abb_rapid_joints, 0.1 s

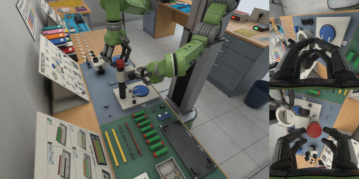R joints -35 46 6 57 127 139 149, 554 133 255, 0 0 -100, 97 22 0, 47, tips 18 -31 146, 18 32 146, -18 30 146, -18 -30 146. L joints 27 -8 38 68 160 152 12, 436 201 170, -1 -71 -71, 1 71 -71, 0, tips 19 7 146, 18 -7 146, -18 -7 146, -18 6 146. Torso joints 835. Base. Camera 724 672 614, -31 -65 -70, -90 43 0
T_ROB_R: MoveAbsJ [-34.8,45.8,5.7,56.9,127.0,139.0,148.7], vmax, fine, tool0;
T_ROB_R: g_MoveTo 47.0;
T_ROB_R: Set_thumb [18.1,-31.1,146.3];
T_ROB_R: Set_index [18.4,31.9,146.2];
T_ROB_R: Set_middle [-18.4,29.9,145.7];
T_ROB_R: Set_ring [-18.4,-30.0,145.7];
T_ROB_L: MoveAbsJ [26.8,-8.4,38.2,67.9,159.8,152.3,11.5], vmax, fine, tool0;
T_ROB_L: g_MoveTo 0.0;
T_ROB_L: Set_thumb [18.8,6.6,146.1];
T_ROB_L: Set_index [18.4,-6.5,146.3];
T_ROB_L: Set_middle [-18.4,-6.8,145.5];
T_ROB_L: Set_ring [-18.4,6.2,145.8];
Set_torso [834.9];
Set_base [0.0,0.0,0.0];

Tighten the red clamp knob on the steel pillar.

T_ROB_R: MoveAbsJ [-34.6,47.7,6.5,52.1,129.8,135.2,122.7], vmax, fine, tool0;
T_ROB_R: g_MoveTo 46.2;
T_ROB_R: Set_thumb [18.1,-31.6,146.3];
T_ROB_R: Set_index [18.4,32.0,146.2];
T_ROB_R: Set_middle [-18.4,31.2,146.1];
T_ROB_R: Set_ring [-18.4,-31.0,146.1];
T_ROB_L: Set_thumb [18.8,3.6,145.0];
T_ROB_L: Set_index [18.4,-3.4,145.1];
T_ROB_L: Set_middle [-18.4,-3.6,144.2];
T_ROB_L: Set_ring [-18.4,3.1,144.4];
Set_base [-0.1,-0.1,0.0];
